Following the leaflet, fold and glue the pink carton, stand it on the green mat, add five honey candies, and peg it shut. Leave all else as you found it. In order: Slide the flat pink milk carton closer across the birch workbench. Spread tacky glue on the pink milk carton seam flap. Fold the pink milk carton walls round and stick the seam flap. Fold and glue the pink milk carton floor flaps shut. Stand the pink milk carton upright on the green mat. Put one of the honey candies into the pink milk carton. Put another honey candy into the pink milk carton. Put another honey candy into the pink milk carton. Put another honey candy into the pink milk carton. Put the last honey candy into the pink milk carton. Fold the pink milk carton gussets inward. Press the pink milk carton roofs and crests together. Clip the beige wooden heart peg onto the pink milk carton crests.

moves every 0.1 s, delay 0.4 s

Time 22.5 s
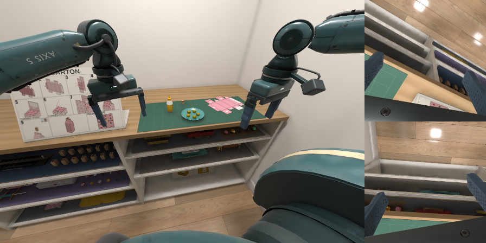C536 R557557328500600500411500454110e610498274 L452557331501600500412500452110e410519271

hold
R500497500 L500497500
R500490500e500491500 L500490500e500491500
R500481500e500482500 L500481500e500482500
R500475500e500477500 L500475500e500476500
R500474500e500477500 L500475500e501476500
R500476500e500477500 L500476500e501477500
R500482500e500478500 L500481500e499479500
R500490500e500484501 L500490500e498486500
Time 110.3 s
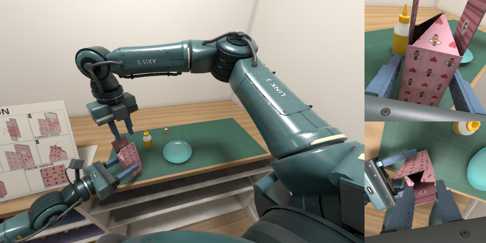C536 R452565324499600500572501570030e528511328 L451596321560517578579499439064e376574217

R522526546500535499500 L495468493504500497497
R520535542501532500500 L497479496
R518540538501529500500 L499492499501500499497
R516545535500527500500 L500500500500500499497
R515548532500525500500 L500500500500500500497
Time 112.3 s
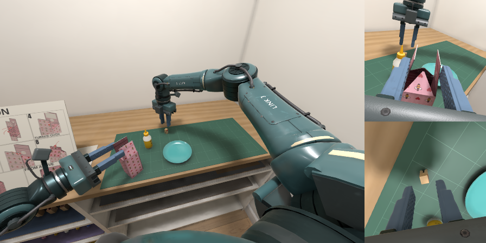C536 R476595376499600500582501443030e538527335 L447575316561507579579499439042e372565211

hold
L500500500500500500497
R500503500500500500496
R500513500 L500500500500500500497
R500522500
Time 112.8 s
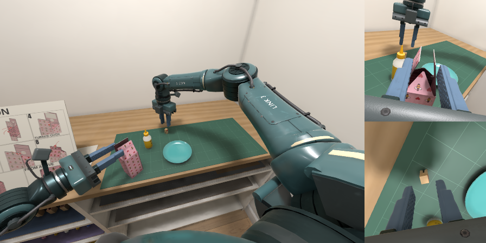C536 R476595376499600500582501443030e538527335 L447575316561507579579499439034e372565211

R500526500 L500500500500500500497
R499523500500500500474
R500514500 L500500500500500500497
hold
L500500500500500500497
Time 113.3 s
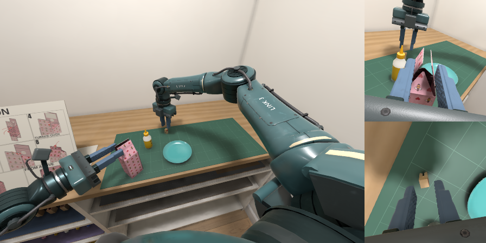C536 R476601376499600500582501443026e538531336 L447575316561507579579499439026e372565211

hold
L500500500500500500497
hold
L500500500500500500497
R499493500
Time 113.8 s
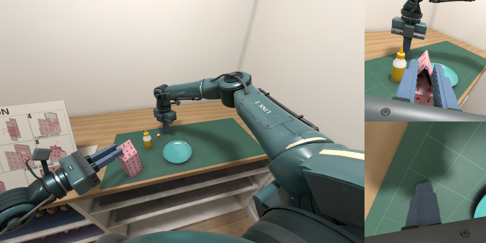C536 R476606376499600500582501443000e537533336 L447575316561507579579499439020e372565211

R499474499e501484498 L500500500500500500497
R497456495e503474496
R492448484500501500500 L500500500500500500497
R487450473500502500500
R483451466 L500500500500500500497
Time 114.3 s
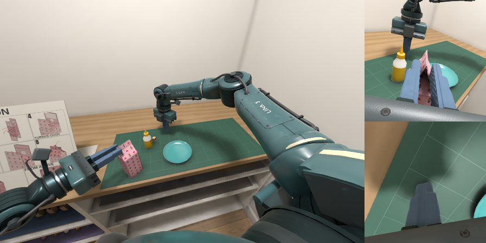C536 R476605376499600500582501443000e537533336 L447575316561507579579499439014e372565211

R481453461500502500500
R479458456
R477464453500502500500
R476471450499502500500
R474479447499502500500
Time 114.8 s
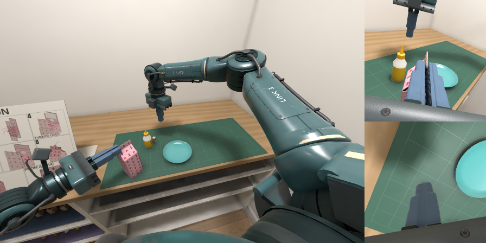C536 R471581367499600501581501442000e539518333 L447575316561507579579499439002e372565211

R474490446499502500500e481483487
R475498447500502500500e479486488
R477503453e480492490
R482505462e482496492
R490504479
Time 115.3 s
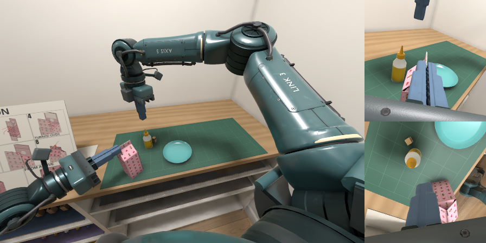C536 R458563339499600501579501439000e532504326 L447575316561507579579499439002e372565211

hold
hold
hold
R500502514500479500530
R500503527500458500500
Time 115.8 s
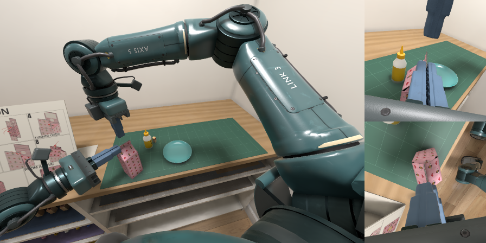C536 R450564320499600501578501437000e525502323 L447575316561507579579499439002e372565211

R501505534500448500500
R502504534500447500500
R504504533500446500500
R505504533500446500500
R508505533501447500500
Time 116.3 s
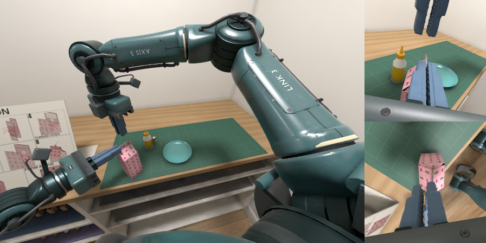C536 R450565325499600501593501462012e525505325 L447575316561507579579499439002e372565211

R510504533501447500500
R512504533500446500500
R514505532500446500500
R514506530501446500500
R513508525501447500500e506508504
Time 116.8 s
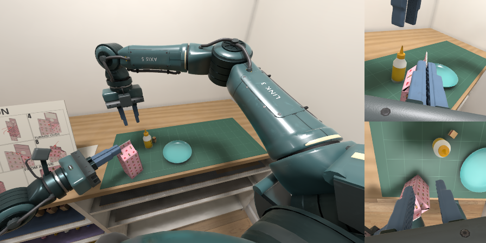C536 R452567343499600500585501553030e526515329 L447575316561507579579499439002e372565211

R512511519500447500500e505508504
R511515514500446500500e508509504
R510518508500446500500
R508520504500447500500
R506525501500453500500
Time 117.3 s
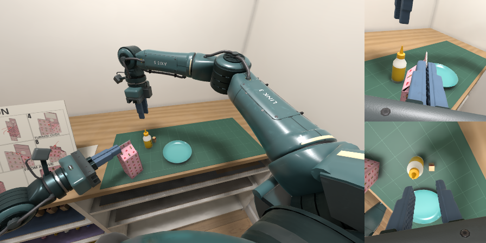C536 R458570359499600500505500600030e529521332 L447575316561507579579499439002e372565211

R504530499500459500500
R502538498501468500500
R501540497500478500500
R500528497500488500500
hold
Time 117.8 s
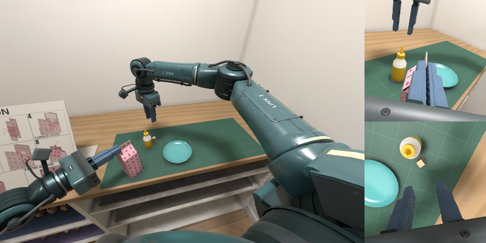C536 R463580363499600500423499564030e533527335 L447575316561507579579499439002e372565211

hold
hold
R499513497500500500496
R498525495
R499530495
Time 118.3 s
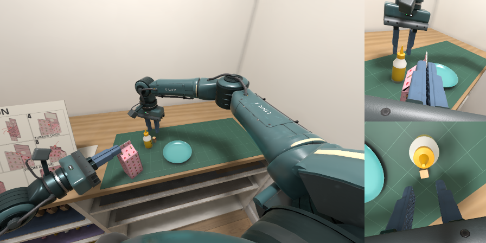C536 R464594362499600501406499533030e534535336 L447575316561507579579499439002e372565211

R499524498
R500515499
hold
hold
R500499500500500500474
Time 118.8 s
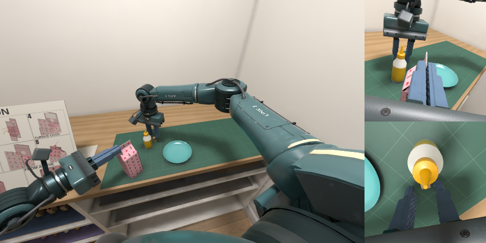C536 R463602360499600501406499533026e534539336 L447575316561507579579499439002e372565211

hold
hold
hold
hold
hold
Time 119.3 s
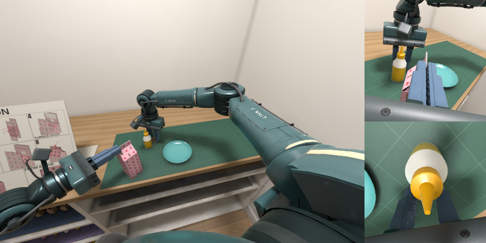C536 R463606360499600501406499533021e534540336 L447575316561507579579499439002e372565211

R501478502
R501456505500502500500
R501441506500509500500
R502442506500518500500
R499450504500530500500
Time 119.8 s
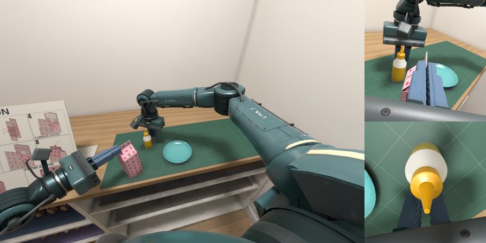C536 R463605360499600500406499533012e534540336 L447575316561507579579499439002e372565211

R496461501499539500500e492476494
R493471498499546500500e490480494
R492476496500550500500
R490481492500552500500
R489484488500552500500
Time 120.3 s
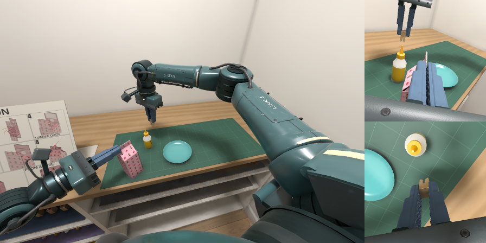C536 R463578363499600501421499562012e534528335 L447575316561507579579499439002e372565211

R488487483500552500500
R488489479500552500500
R488491475500552500500
R487493472500552500500
R487494471500552500500
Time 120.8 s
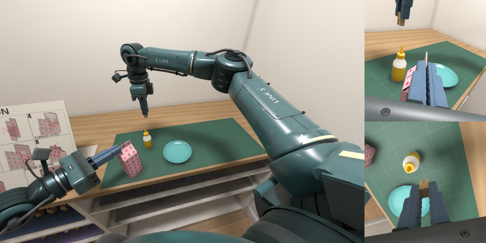C536 R459567358499600500499500600012e529520332 L447575316561507579579499439002e372565211

R489495470499552500500e494486493
R492497469499552500500e496483492
R494499468500553500500
R496501467500553500500
R497502466500552500500
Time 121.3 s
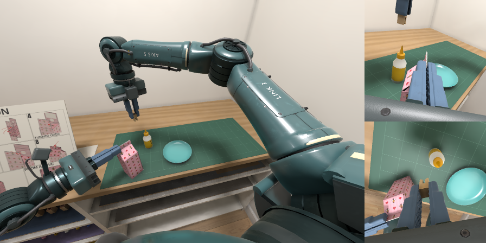C536 R452563345499600501580501560012e526514329 L447575316561507579579499439002e372565211

R498503465499552500500
R499504467499549500500
R500503479500532500500
R500501492500513500500
hold
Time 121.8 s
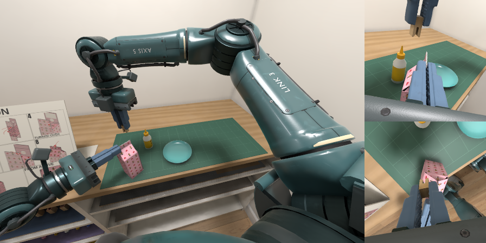C536 R450563325499600501593501463012e525505324 L447575316561507579579499439002e372565211

hold
R502504500
R503508499500501500500
R502510499
R501509500
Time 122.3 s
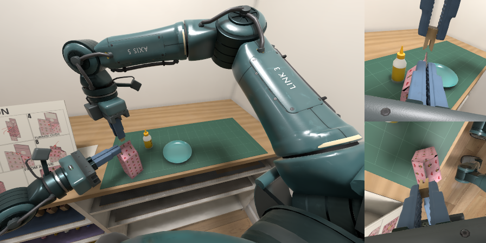C536 R450564320499600500578501438012e525502323 L447575316561507579579499439002e372565211

R500509500
R500509500
R500509500
R500508500
R500505500
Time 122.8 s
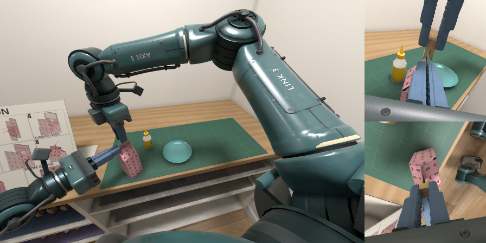C536 R451568320499600500578501437012e525503324 L447575316561507579579499439002e372565211

hold
hold
R500502500
R500503500
L500500500
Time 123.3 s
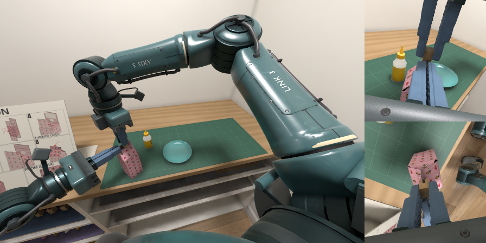C536 R450572320499600500578501437012e525505324 L447575316561507579579499439002e372565211

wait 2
R500501501 L500500500500500500522
R500500501500500500520 L499500499
L491501489
R500499500 L482500478
R500488500 L473500468
R500473500 L469501462
R500460500 L466501458
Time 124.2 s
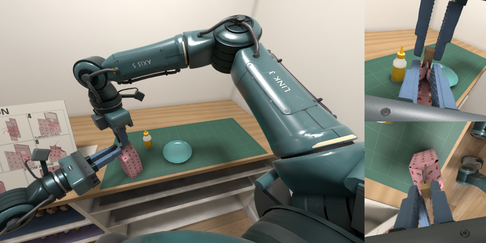C536 R450572320499600500578501437021e525505324 L447575316561507579579499439020e372565211

R500454500 L467500457
R500451500 L478501469
R500450500 L491501487
R500465500
R500486500 L500501501
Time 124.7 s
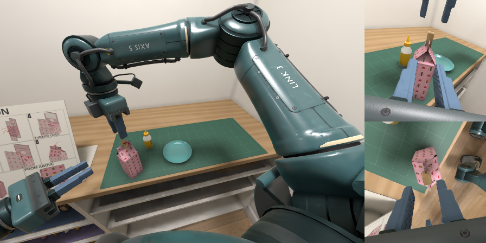C536 R451560320499600500578501437032e526502323 L432575297560507579580499439024e369544193

hold
hold
hold
R500500500
hold
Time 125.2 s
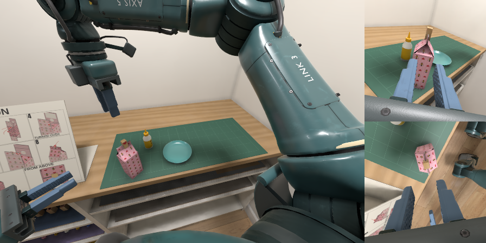C536 R451543320499600500578501437032e526495318 L428575291561507579579499439024e372542183

hold
hold
hold
hold
hold
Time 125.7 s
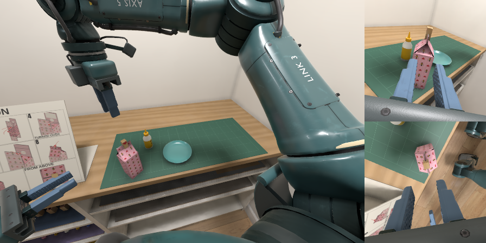C536 R451543320499600500578501437032e526495318 L428575291561507579579499439024e372542183

hold
hold
hold
hold
hold
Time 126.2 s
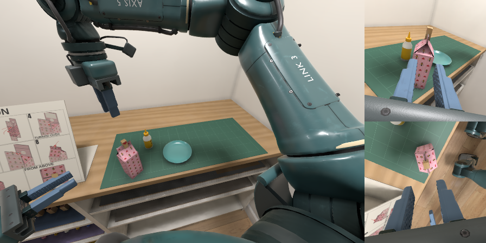C536 R451543320499600500578501437032e526495318 L428575291561507579579499439024e372542183

done
